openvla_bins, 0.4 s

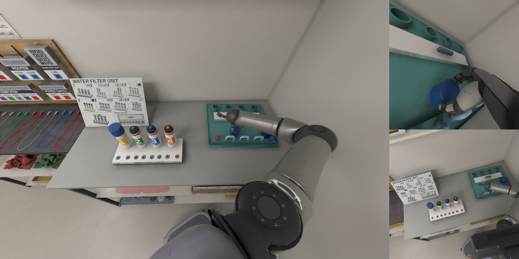R 247 -8 780, 0 61 79, 77 -50 39, 51, tips 12 7 104, 20 70 105, 5 71 105, -8 34 48. Base. Head -31 52. Camera 674, 0 -62 -78

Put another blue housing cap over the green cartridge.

66 96 120 128 108 103 113 128 128 128 128 128 128 128 128 128 128 129 127 128 128 128 128 128
